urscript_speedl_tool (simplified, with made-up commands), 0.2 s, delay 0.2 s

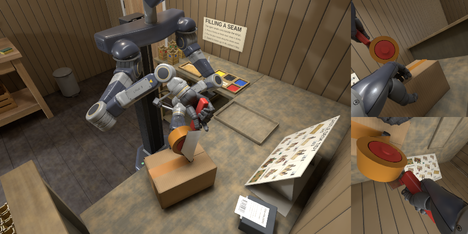R 89 481 474, 38 16 -91, 61 70 38, 0, tips 43 71 89, 22 54 124, 7 28 79, -9 28 78, -19 29 76. L -43 720 596, -19 80 -57, -8 57 82, 49, tips 15 -15 125, 21 -78 125, 4 -80 126, -12 -78 121, -27 -81 109. Base. Camera 862, -2 67 74, 100 3 0

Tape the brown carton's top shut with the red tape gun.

right: speedl(in_tool([-0.086, 0.095, -0.007, 0.01, -0.04, -0.24]), a=5)
right: rq_move(255)
right: set_thumb([0.000, 0.000, 0.000])
right: set_index([0.000, 0.000, 0.000])
right: set_middle([0.000, 0.000, 0.000])
right: set_ring([0.000, 0.000, 0.000])
right: set_little([0.000, 0.000, 0.000])
left: speedl(in_tool([0.000, 0.000, 0.000, 0.00, 0.00, 0.00]), a=5)
left: rq_move(165)
left: set_thumb([0.000, 0.000, 0.000])
left: set_index([0.000, 0.000, 0.000])
left: set_middle([-0.005, 0.004, -0.002])
left: set_ring([0.000, 0.000, 0.000])
left: set_little([0.000, 0.000, 0.000])
set_base([0.000, 0.000, 0.00])
